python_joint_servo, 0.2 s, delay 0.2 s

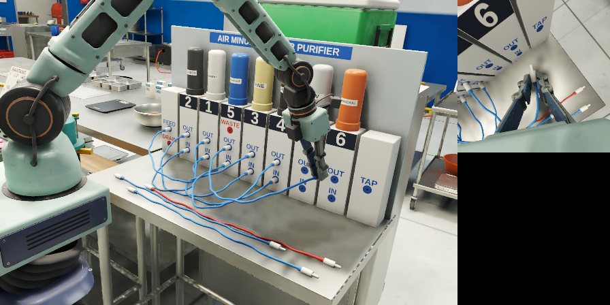R joints 40 36 9 98 -1 23 -12, 569 -328 170, 39 -16 -91, -36 -93 1, 13. Torso joints 440. Base. Camera -316 -682 563, 76 55 -36, 60 -80 5
arm.servo_j([0.692, 0.621, 0.149, 1.706, -0.017, 0.396, -0.208])
arm.gripper.move(0.013)
torso.move(0.440)
base.move(0.000, 0.000, 0.000)

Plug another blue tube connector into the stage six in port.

arm.servo_j([0.843, 0.826, 0.349, 1.526, -0.059, 0.445, -0.541])
arm.gripper.move(0.000)
